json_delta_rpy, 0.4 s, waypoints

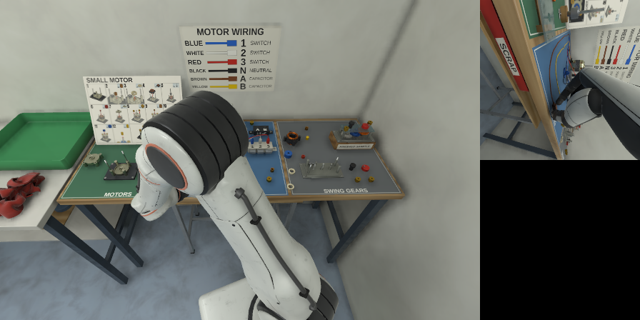R 517 31 21, -12 -75 -65, 97 -22 7, 5, tips 22 48 177, 22 85 178, 9 62 105, -14 57 94, -30 55 84. Base. Camera 16 130 717, 64 -24 -73, -35 -94 0

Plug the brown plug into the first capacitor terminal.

{"arm": {"position": {"x": -0.8, "y": -0.5, "z": -5.7}, "grip": 0.01, "thumb": {"thumb_x": 0.6, "thumb_y": 3.5, "thumb_z": -0.3}, "index": {"index_x": 0.0, "index_y": -2.0, "index_z": 0.0}, "middle": {"middle_x": -0.4, "middle_y": -0.3, "middle_z": -0.6}, "ring": {"ring_x": -0.1, "ring_y": 0.2, "ring_z": 0.1}, "little": {"little_x": 0.1, "little_y": 0.4, "little_z": -0.4}}}
